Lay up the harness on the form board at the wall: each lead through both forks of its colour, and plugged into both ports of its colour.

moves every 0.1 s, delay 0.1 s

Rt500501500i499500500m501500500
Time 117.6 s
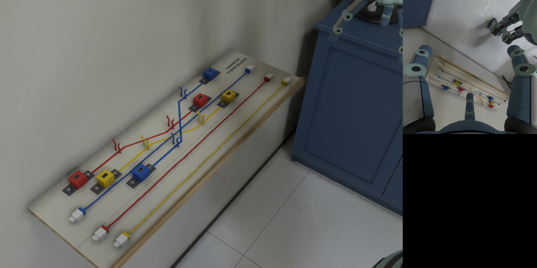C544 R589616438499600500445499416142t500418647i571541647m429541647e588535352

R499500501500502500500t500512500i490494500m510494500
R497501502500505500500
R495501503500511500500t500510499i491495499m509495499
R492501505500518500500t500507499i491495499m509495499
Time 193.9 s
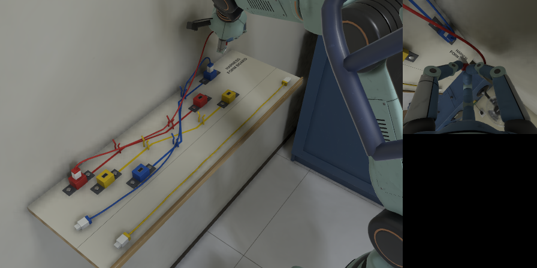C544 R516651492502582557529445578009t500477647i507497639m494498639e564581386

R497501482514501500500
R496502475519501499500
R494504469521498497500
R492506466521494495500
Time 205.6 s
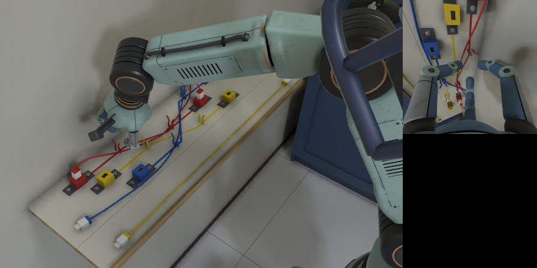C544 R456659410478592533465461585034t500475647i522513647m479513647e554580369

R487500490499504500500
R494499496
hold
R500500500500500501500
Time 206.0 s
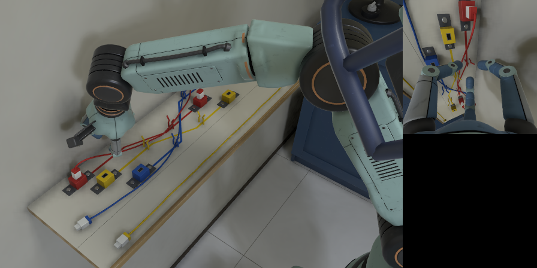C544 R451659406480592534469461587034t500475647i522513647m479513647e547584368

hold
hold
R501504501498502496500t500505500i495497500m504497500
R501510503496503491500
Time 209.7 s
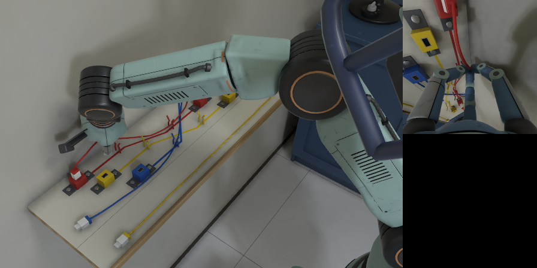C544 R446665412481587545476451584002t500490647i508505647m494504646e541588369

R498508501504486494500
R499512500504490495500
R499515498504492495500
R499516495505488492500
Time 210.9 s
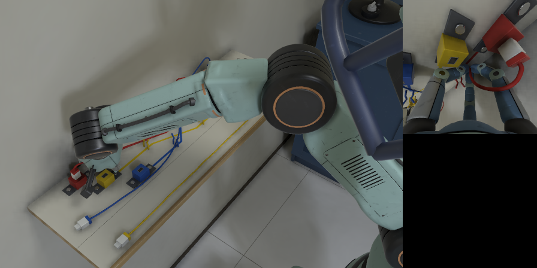C544 R444677408483583553427453549002t500491646i508505647m493504646e535593366

R500500500
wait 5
Rt500499500i499500499m499501500
Rt500493500i505503500m493504501
Rt500487500i511506500m488507501
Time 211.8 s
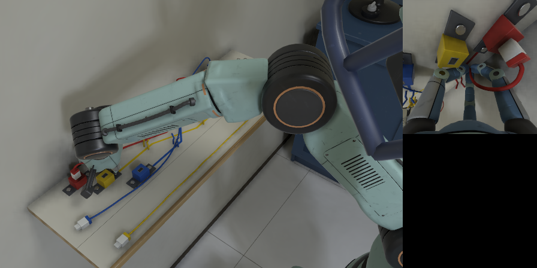C544 R444677408483583553427453549002t500490646i508505647m493504646e535593366

Rt500485501i513507500m487508501
Rt500486501i511506500
Rt500487502i507504500m495503500
Rt500487503i503501500
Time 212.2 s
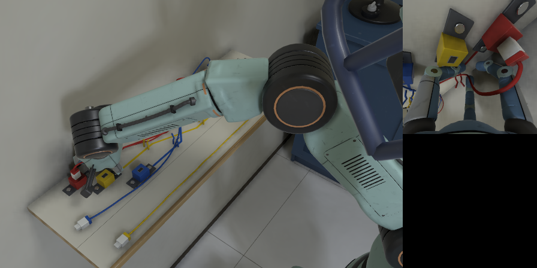C544 R444677408483583553427453549027t500482644i520512647m480512647e535593366

Rt500487504i501500500
Rt500487504i499499500
R501502500500500500500t500486504
R501501500t500485504i499500500
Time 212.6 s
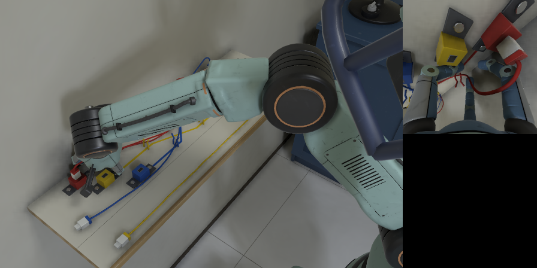C544 R443676408483583553427453549032t500478644i522513647m478513647e535593366

R501499500t500486505
R500496500t500486505
R500490500
R501483500
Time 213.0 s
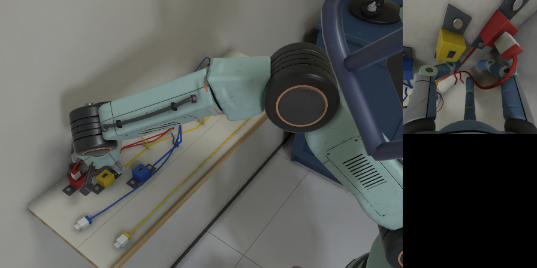C544 R443674408483583553427453549038t500469648i522513647m478513647e535592366

R501475500t500501500
R502471499499501501500t500509498
R505470496498502502500t500510498
R511473491494505504500t500507498
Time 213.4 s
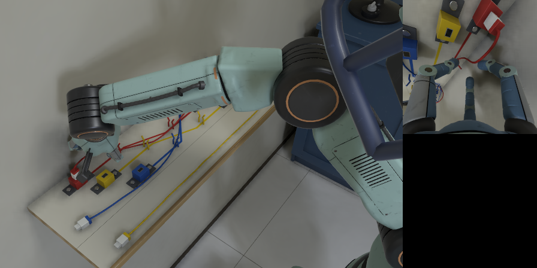C544 R444663407483583553428453551038t500470648i522513647m478513647e538590366

R519481484489509508500
R525489476483514511500
R529497469477518513500
R527502467473522513500
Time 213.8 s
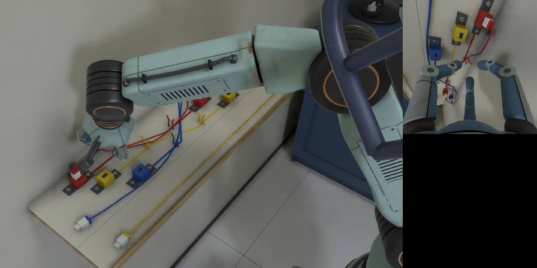C544 R453656398478590539444456570035t500474647i522513647m478513647e549582365

R524505466471524512500
R518506467469525510500
R512506470467526509500
R505507477466526506500
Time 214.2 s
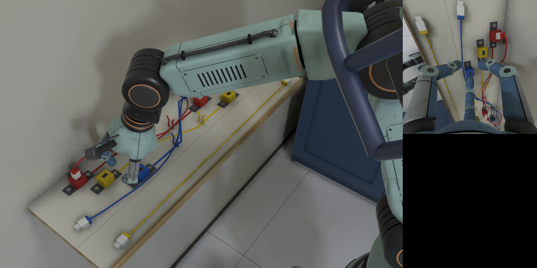C544 R462658383470595507481487597035t500474647i522513647m478513647e563575365

R499507483466526503500
R495507488466525500500
R493508490467523498500
R495511488470520497500
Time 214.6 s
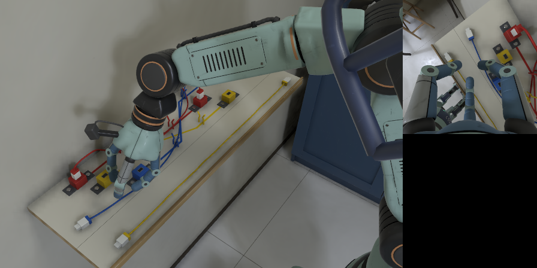C544 R462661375463589473519536591035t500474647i522513647m478513647e564575367

R499514484473517497500
R504516481478513497500
R508517480485509497500
R508515482490506497500
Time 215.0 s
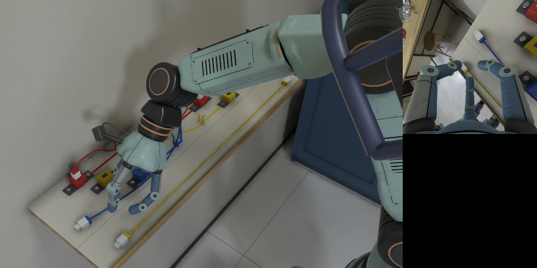C544 R462667367458577451541564565035t500474647i522513647m478513647e560578370

R506510487493503498500
R504506493496502499500
hold
hold
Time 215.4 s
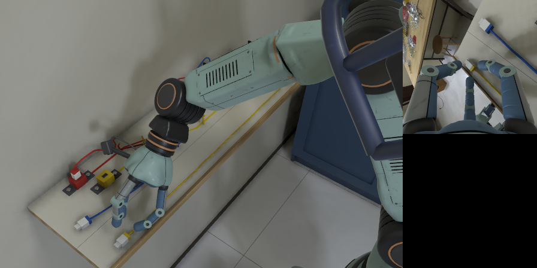C544 R464671362458573447546568557035t500474647i522513647m478513647e559578370

hold
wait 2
R500505499502500499500t500504499i496497499m504497499
R500510497504500497500t500514495i483490492m517490492
R500515496504500496500t500505499i494496498m506496498
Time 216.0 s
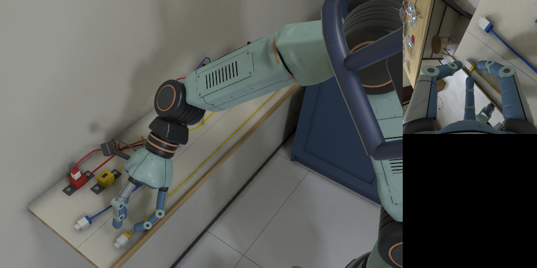C544 R464672362459575448547566559030t500477646i520511646m480511646e559578370

R500516497504500497500t500513494i484491491m516491491
R501513499t500495503i507504504m493504504
R501509500501500499500
Rm489507506
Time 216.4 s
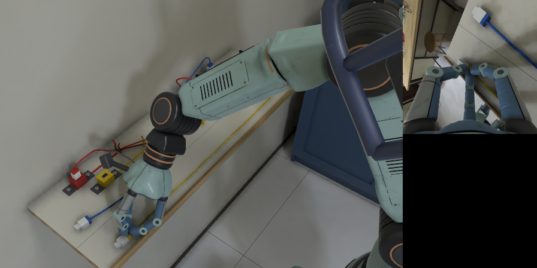C544 R464678361461579452549562562010t500484644i511506643m491504641e557579370

R500504499i507505504m488509506
Ri508506504m487511506
Ri509507505m485512507
Ri497500503m499504504
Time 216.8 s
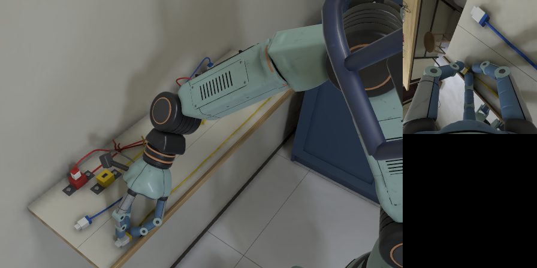C544 R464678361462579452549561562016t500479647i513506644m489504642e557579370

Ri481491488m519492488
hold
hold
hold
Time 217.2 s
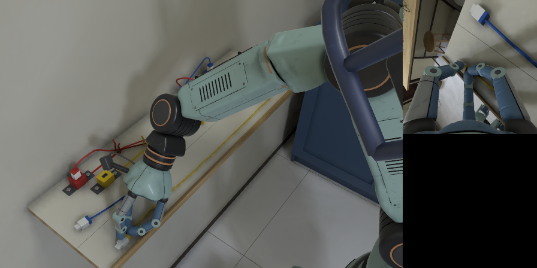C544 R464679361462579452549561562006t500478647i506500640m496498638e556579370

hold
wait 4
R500497500501499501500
R500493500502498501500
R499487502505496503500
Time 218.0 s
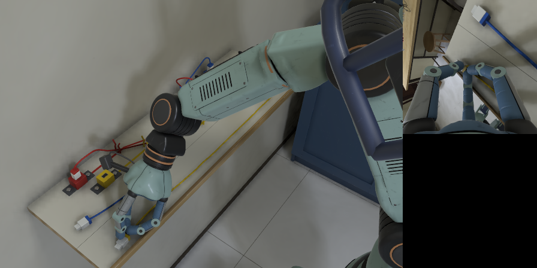C544 R464678361462579452548561563006t500478647i506499639m496497638e557579370

R497483505508493505500
R495480509513489508500
R493479513518485510500
R490480518523482512500
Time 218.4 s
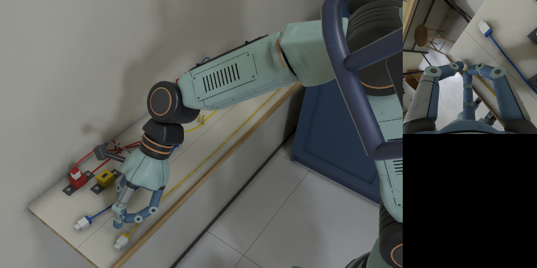C544 R463670364460582460533554577006t500478647i506499639m496497638e560577368

R489482521526479512500
R489482522527478511500
R488482522528477510500
R489486522528477508500
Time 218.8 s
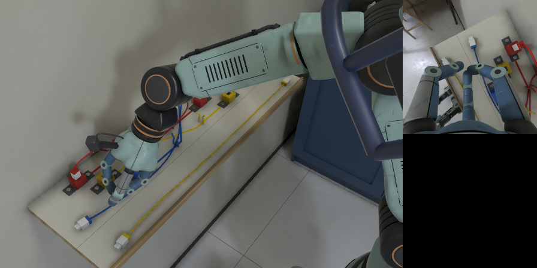C544 R458662374455587479497522598006t500478647i506499639m496497638e564575366

R489489520529477506500
R489492518529478505500
R490495516529478504500
R491499514529478501500
